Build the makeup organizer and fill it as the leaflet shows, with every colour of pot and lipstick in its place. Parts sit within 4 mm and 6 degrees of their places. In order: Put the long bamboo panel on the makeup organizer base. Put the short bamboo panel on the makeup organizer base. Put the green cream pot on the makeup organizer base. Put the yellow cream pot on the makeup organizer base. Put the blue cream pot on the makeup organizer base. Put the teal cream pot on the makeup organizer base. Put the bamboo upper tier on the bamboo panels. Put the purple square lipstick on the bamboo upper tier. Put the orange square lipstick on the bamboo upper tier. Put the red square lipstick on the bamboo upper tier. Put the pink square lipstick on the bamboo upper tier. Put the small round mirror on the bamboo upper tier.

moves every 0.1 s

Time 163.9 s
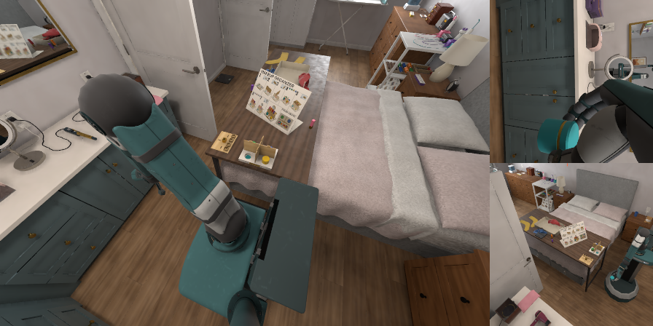C555 R387664355492579561401499489038t515518625i522572625m504572625e446540312 E430555

B439500512
B445500511
B452501509
B459501509
B466501508
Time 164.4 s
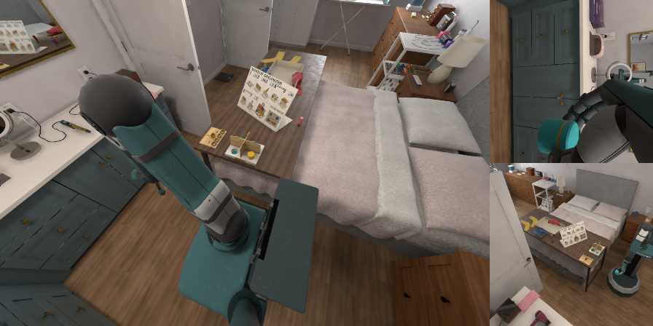C555 R387664355492579561401499489038t515518625i522572625m504572625e447540311 E430555

B474500508
B483501505
hold
hold
hold
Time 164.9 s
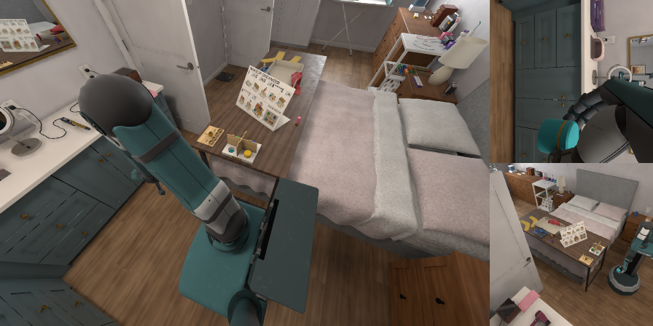C555 R387664355493579561401499489038t515518625i522572625m504572625e449540310 E430555

hold
hold
R509500506500503500500 B500500500
R518501514500505500500
R530501523500509500500
